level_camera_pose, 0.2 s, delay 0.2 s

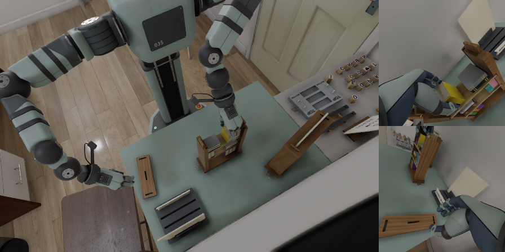R -297 750 192, 14 95 27, 89 -1 -45, 32, tips 13 18 104, 20 62 106, 5 64 105, -8 34 56. L 72 671 321, -1 100 1, -49 -1 87, 33, tips 13 -8 105, 13 -72 106, 5 -37 55, -9 -35 49. Base. Camera 891, -8 89 46, 100 9 0
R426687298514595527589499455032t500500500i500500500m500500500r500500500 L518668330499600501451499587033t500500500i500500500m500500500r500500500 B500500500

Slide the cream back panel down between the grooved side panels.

R426687298514595527589499455021t500503500i500494500m500493500r500500499 L518668330499600501451499587038t499504500i499499500m500500507r500501506
